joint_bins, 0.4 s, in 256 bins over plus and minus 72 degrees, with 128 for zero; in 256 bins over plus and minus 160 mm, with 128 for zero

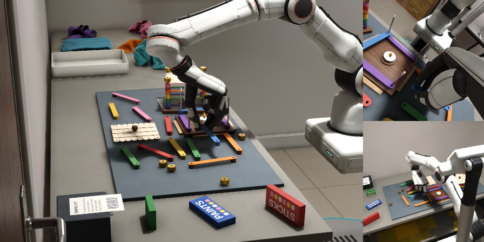R joints -12 41 64 -54 143 127, 590 101 72, 2 1 -100, -99 -14 -2, 12, tips 21 49 177, 34 83 178, 9 82 178, -15 61 80, -31 59 73. Torso joints 374. Base. Camera 981 1706 711, -18 -92 -36, -98 20 0

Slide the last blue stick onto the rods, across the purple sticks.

123 119 128 91 142 70 0 128 128 128 128 129 128 128 128 128 128 128 128 128 128 128 128 128 128 128
